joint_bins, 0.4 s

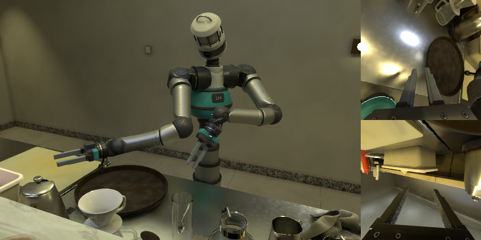R joints 61 10 114 93 -131 35 69, 217 -727 151, 16 -99 -3, 99 16 4, 65. L joints 63 2 -82 97 -129 61 82, 345 -247 113, 18 -63 -76, -26 -78 58, 20. Torso joints 262. Camera 1293 -671 629, -89 35 -31, 36 93 1

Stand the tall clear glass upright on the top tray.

178 119 149 129 153 78 155 247 135 142 131 150 130 143 134 92 128
